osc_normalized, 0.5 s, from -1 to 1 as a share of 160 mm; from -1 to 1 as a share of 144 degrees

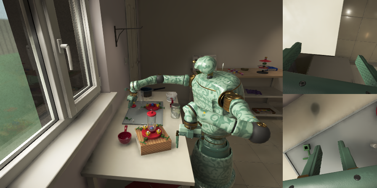R 693 -279 900, 23 -17 -96, -58 -82 0, 33. L 460 380 934, 6 12 -99, -90 44 0, 110. Base. Camera 826 1015 1525, -17 -91 -37, -98 20 -4

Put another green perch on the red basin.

[0.243, 0.362, -0.259, -0.001, -0.004, -0.012, 0.40, 0.000, 0.000, 0.000, 0.000, 0.000, 0.000, -0.99, 0.000, 0.000, 0.000]
